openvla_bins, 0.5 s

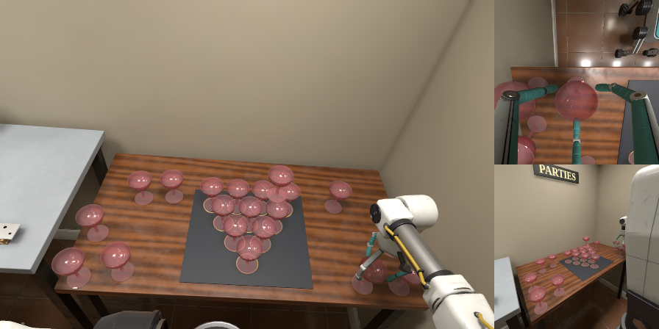R 378 319 966, -7 71 70, -85 -41 32, 88, tips 0 -50 199, 44 25 199, -44 25 199. Base. Camera 1733, 7 -71 -70

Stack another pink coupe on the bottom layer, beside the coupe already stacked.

128 128 128 128 128 128 88 128 136 127 121 123 127 136 124 127 128 128 128
